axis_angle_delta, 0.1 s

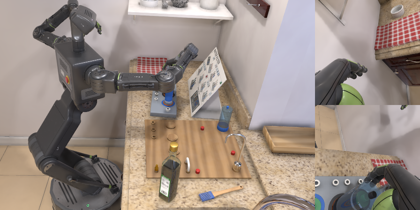R 502 -178 161, -1 1 -100, -31 95 1, 65, tips 15 6 125, 24 87 125, 7 87 125, -10 40 66, -21 39 60. L 260 404 250, 0 -1 -100, -100 0 0, 96, tips 15 12 123, 21 -106 124, 4 -106 125, -13 -107 122, -28 -104 102. Base. Camera -466 -1403 1022, 48 67 -57, 83 -55 7

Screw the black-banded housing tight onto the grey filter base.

right position: 0.0 -0.1 0.0; rotation: -0.81 -0.18 -0.56 0.9; gripper: 5.7; thumb: 0.0 0.4 0.0; index: 0.0 -0.6 0.1; middle: 0.0 -0.5 0.0; ring: 0.0 0.0 0.0; little: 0.1 0.0 0.0
left position: 0.0 0.0 0.0
base: 0.0 0.0 0.0
